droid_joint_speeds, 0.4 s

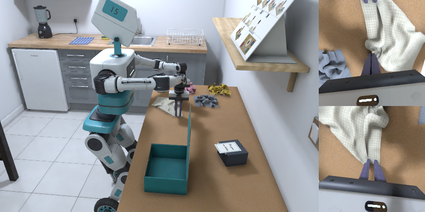R joints 94 1 -107 80 98 -73 -14, 438 59 814, 0 2 -100, 100 3 0, 16. L joints 55 47 -55 108 70 -104 -31, 437 242 825, 0 1 -100, -99 -13 0, 2. Torso joints 311. Base. Camera 515 -1454 1673, -12 88 -47, 99 14 0

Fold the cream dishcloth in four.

[0.01, 0.01, -0.01, 0.02, -0.01, -0.01, 0.01, 0.88, 0.06, 0.01, -0.08, -0.01, 0.04, 0.04, 0.00, 1.00, 0.001, 0.000, 0.000, 0.000]
